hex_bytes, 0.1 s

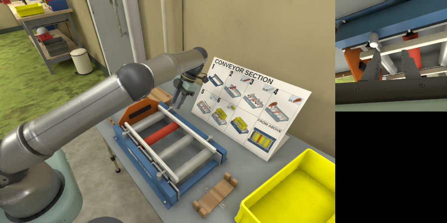R 4 518 661, -43 88 -20, 41 -1 -91, 36. Base. Camera 657, -4 65 76, 100 6 0

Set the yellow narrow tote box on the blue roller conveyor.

85D8D87BA8CE81C969AC2800800800
